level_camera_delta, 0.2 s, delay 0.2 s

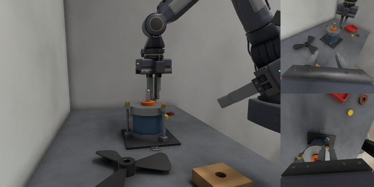R 44 113 673, 0 100 0, 91 0 41, 12. L 187 78 420, -64 53 55, 65 0 76, 56. Base. Camera 235, 0 15 99, 100 1 0

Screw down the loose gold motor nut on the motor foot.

R500500500500599500488 L500500500 B500500500
